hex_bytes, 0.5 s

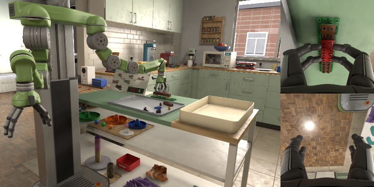R -429 312 769, 0 100 0, 61 0 79, 126, tips 18 -74 147, 18 74 147, -18 74 147, -18 -74 147. L 183 363 1741, 1 100 0, 59 -1 81, 26, tips 18 21 129, 18 -21 128, -18 -22 129, -18 20 129. Base. Camera 407, 1 21 98, 100 -3 0

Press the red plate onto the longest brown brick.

7F681C7F88008008000008008008008008008008008008008008008007F681D746800800800C4A8008848278007468468007478448008CB84C800800800
